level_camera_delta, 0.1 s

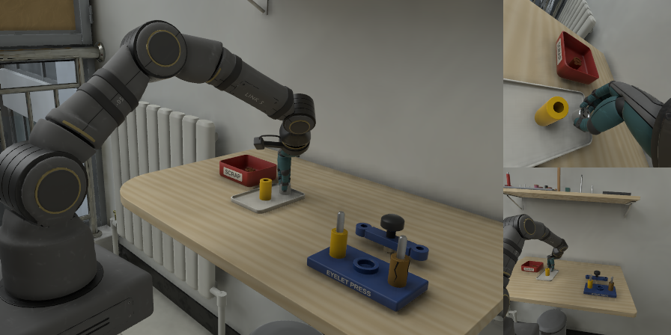R 84 378 1019, 0 100 0, -1 0 100, 19, tips 13 23 104, 18 54 105, 3 55 105. Base. Camera 1255, 1 32 95, 100 -2 0

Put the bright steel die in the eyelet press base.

R501489498500500500485t501515496i499491497m501493498 B500500500
